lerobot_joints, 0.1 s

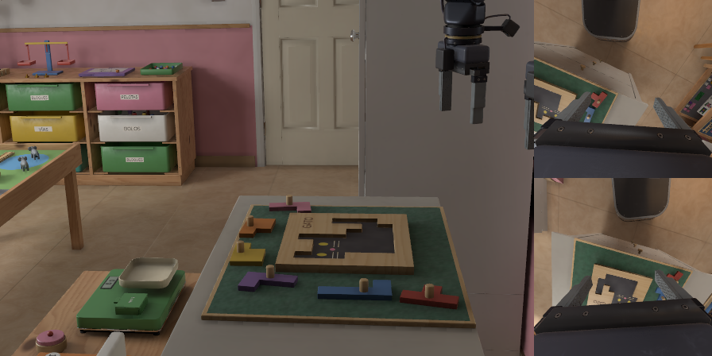R joints -8 11 9 100 -22 76 23, 404 -188 263, 0 0 -100, 0 100 0, 110. L joints -22 17 0 94 -19 77 27, 424 138 270, 0 0 -100, 0 100 0, 110. Torso joints 497. Base. Camera 1056 1065 557, -21 -93 -29, -97 23 -3
{"right_j1.pos": -7.7, "right_j2.pos": 11.2, "right_j3.pos": 9.0, "right_j4.pos": 100.1, "right_j5.pos": -21.6, "right_j6.pos": 75.9, "right_j7.pos": 23.2, "right_grip.pos": 100, "left_j1.pos": -21.8, "left_j2.pos": 17.1, "left_j3.pos": -0.3, "left_j4.pos": 94.4, "left_j5.pos": -19.0, "left_j6.pos": 76.9, "left_j7.pos": 27.2, "left_grip.pos": 100, "t1.pos": 497.4, "forward.pos": 0.0, "left.pos": 0.0, "turn_left.pos": 0.0}

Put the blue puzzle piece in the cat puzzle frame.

{"right_j1.pos": -7.7, "right_j2.pos": 11.2, "right_j3.pos": 9.0, "right_j4.pos": 100.1, "right_j5.pos": -21.6, "right_j6.pos": 75.9, "right_j7.pos": 23.3, "right_grip.pos": 100, "left_j1.pos": -21.8, "left_j2.pos": 17.0, "left_j3.pos": -0.3, "left_j4.pos": 94.5, "left_j5.pos": -19.0, "left_j6.pos": 76.8, "left_j7.pos": 27.2, "left_grip.pos": 100, "t1.pos": 497.4, "forward.pos": 30.1, "left.pos": 1.9, "turn_left.pos": 6.7}
